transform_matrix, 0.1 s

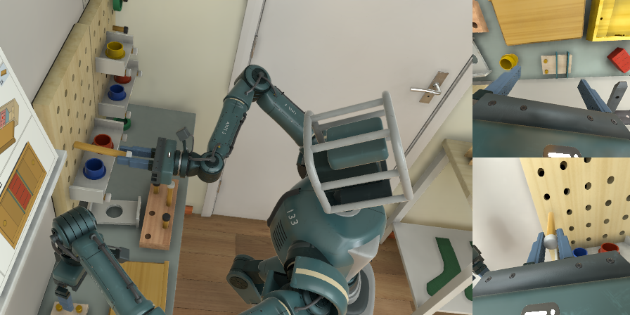R 548 65 368, 96 27 1, 27 -96 0, 22. L 511 328 243, 0 0 -100, 0 100 0, 110. Base. Camera 228 693 1133, 6 -69 -72, -94 -28 18
right matrix: -0.010 0.272 0.962 0.548 -0.006 -0.962 0.272 0.065 1.000 -0.004 0.011 0.368; gripper: 0.022
left matrix: -1.000 0.000 0.000 0.511 0.000 1.000 -0.001 0.328 0.000 -0.001 -1.000 0.243; gripper: 0.110
base: 0.000 0.000 0.000

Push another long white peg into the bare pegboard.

right matrix: -0.010 0.272 0.962 0.551 -0.006 -0.962 0.272 0.066 1.000 -0.003 0.011 0.369; gripper: 0.001
